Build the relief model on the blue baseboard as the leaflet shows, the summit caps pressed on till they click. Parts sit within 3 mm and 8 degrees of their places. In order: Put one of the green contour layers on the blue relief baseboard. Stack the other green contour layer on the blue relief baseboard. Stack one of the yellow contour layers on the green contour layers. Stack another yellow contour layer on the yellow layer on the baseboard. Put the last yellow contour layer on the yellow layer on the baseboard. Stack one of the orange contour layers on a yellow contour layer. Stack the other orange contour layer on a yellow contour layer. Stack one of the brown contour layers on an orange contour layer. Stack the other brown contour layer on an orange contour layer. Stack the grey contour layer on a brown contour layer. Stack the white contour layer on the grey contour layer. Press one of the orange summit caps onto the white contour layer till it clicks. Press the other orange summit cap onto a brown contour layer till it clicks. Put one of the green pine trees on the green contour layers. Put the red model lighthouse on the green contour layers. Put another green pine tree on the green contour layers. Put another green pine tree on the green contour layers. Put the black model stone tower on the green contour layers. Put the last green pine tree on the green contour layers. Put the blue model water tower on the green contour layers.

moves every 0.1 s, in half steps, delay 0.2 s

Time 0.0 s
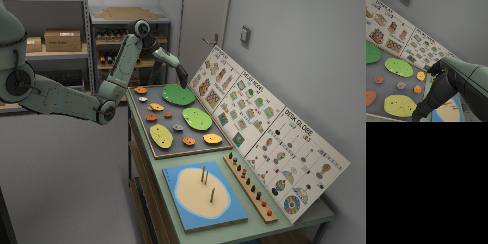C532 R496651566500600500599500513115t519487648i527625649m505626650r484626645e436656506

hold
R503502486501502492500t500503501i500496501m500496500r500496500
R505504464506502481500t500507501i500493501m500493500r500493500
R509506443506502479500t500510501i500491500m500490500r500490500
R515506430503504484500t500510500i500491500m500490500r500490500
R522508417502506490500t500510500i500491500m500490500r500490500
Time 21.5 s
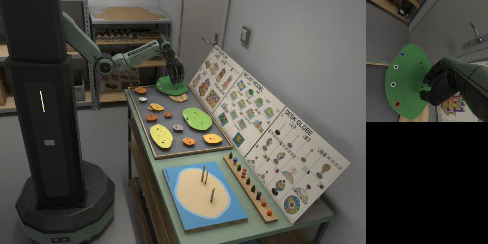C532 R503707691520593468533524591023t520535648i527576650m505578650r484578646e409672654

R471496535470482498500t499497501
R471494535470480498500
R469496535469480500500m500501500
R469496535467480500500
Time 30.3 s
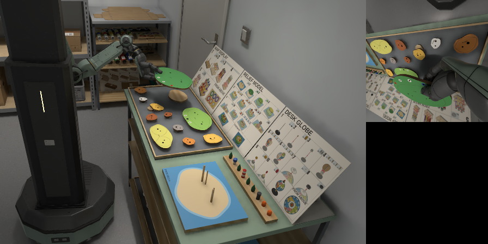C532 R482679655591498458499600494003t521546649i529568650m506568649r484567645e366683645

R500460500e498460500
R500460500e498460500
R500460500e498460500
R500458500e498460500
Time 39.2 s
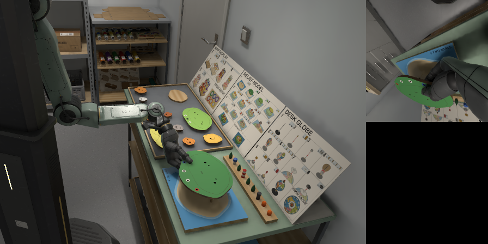C532 R523698489569491428503599490003t519546648i525568650m505568649r484567646e404663513

hold
Rr500497499
hold
hold
hold
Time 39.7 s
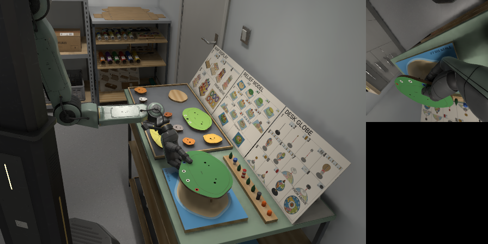C532 R523698489569491428503600491003t519546648i525568650m505568649r484566646e404663513

hold
R498498498
hold
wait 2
R500498500498500500500
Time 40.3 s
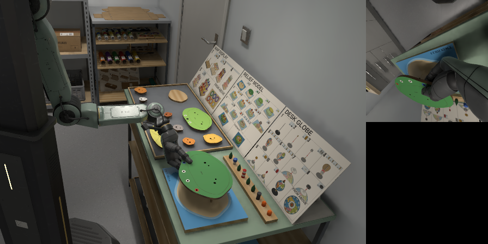C532 R523698489569491428503600491003t519546648i525568650m505568649r484566646e404663513

hold
R500502500498502500500
R498506500
R500506500
R500506500
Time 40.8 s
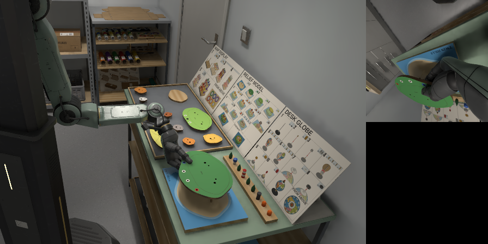C532 R523698489568491428503599489003t519546648i525568650m505568649r484566646e404663514

R500506500
R500508500
R500508500502500500500
R500510500502500502500
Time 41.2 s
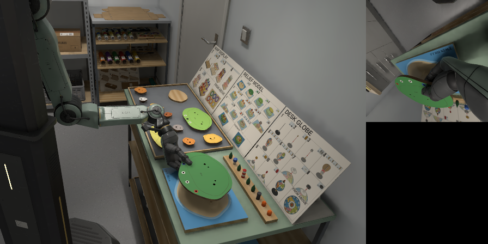C532 R523700489568490428503599490003t519546648i525568650m505568649r484566646e405663514

R500510500502500502500
R498510500504500503500
R498510500504500503500
R500512500504500503500
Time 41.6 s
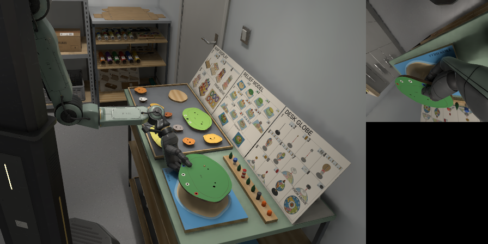C532 R523703489568493427501600491003t519546648i525568650m505568649r484566645e405663514

R500512500504500503500
R500510500502500502500
hold
hold
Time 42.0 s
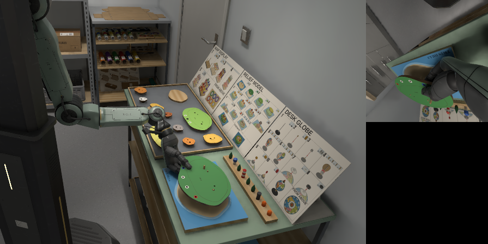C532 R523706489569497427499600494003t519546648i525568650m505568649r484566645e406663514

R500500500500500500500
hold
hold
R500498502510500510500t503524490i501484493m500496498
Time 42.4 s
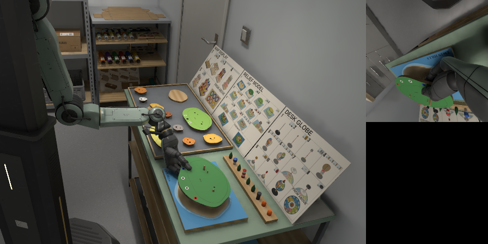C532 R523706489569497427498600494003t519546648i525568650m505568649r484566645e406663514

R500498508520500522500t501508497i501494498m500499499r500499500
R503500517524502525500t500499500i499500500m500501500r500501500
R501504525524502525500i499500500
R503504529524500525500i499500500m500501500r500502500
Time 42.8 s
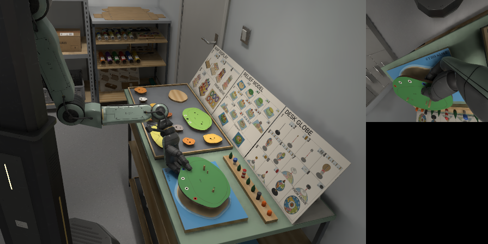C532 R523707490567515428485599507005t520544649i526569650m505568649r483566646e409662514

R505506527522500524500t499500500i500500499m500501500
R506506523524502525500t499498499i500502499m500503500r500503500
R506506522524502525500t499493499i500507499m500507500r500508500
R508504522524502525500t500491499i501509500m500510500r500510500
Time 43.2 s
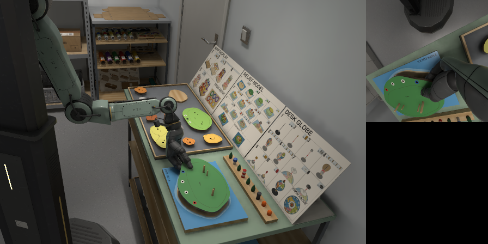C532 R523709497562540433467591524011t519540649i525570650m505570649r483569646e418660515

R508502522524502525500t500489499i501510501m500511501r500510500
R508500522523502527500t500488499i501510501m500511501r500511500
R509500518524502525500t500488499i501509500m500509500r500510500
R507500518517502517500i501505500m500505500
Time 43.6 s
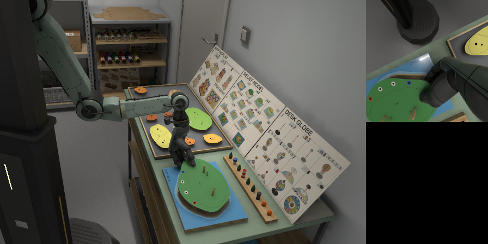C532 R524710502551562441451578539038t519526648i526582650m505583650r483582646e429656515

R503498517510502510500t500500501m500503500
R501498516507500507500t500504501m500503500
R501500514505500505500t500505501m500501500
R502502509504500503500t500506500m500499500
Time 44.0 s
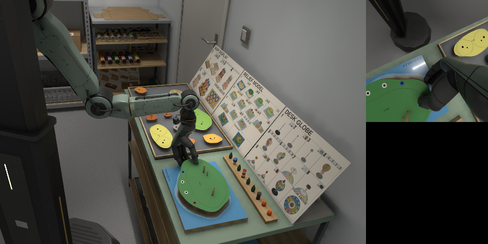C532 R525711506544573447444568547050t520520649i527588650m505589650r483588646e436653515

Rt499507500
Rt498508500
Rt498509499
R498502502t498509499
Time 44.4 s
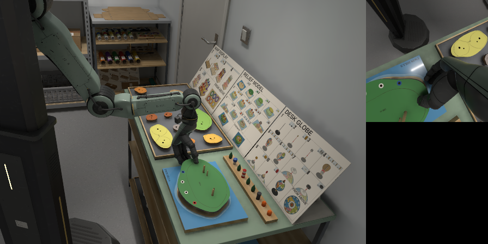C532 R525710507544574448443567548048t521521649i527588650m505588650r483588646e437652515

R498484502t498509499
R500462500t498509499
R502450498502506500500t499504499
R502450498504514499500t500497500
R503464496509522498500t501495500
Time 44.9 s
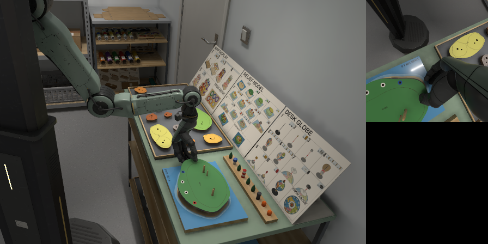C532 R525705507543574449443567548039t519529648i527588650m505588650r483588646e437652515

R505478497513530496500
R507486495515534497500
R507488493515534497500
R507492493513534496500
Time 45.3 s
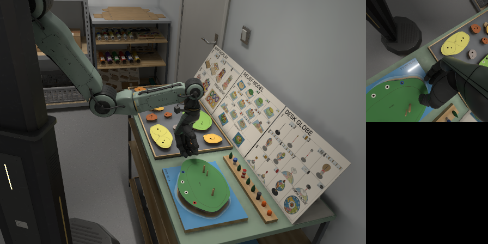C532 R526698507535577447455563563044t519525648i527588650m505588650r483588646e440650513

R510494492513534496500
R512496490515532495500
R512496488515532495500
R510498488515534497500
